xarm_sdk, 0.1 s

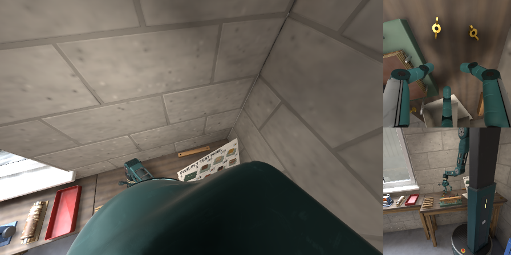R 393 72 86, -2 -18 -98, 39 -91 16, 61, tips 0 -39 153, 34 19 153, -34 19 153. Base. Camera 84 -47 968, 41 -37 -83, -66 -75 0
arm.set_servo_cartesian([392.9, 71.7, 85.5, 170.8, 4.8, 22.4])
arm.set_gripper_position(353)
arm.move_thumb(0.0, -39.5, 152.6)
arm.move_index(33.7, 19.5, 152.9)
arm.move_middle(-33.5, 19.4, 152.8)
base.move(0.0, 0.0, 0.0)

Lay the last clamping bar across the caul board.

arm.set_servo_cartesian([395.7, 41.3, 76.1, 171.1, 8.3, 40.4])
arm.move_thumb(0.0, -39.5, 152.5)
arm.move_index(33.9, 19.3, 152.8)
arm.move_middle(-33.8, 19.2, 152.8)
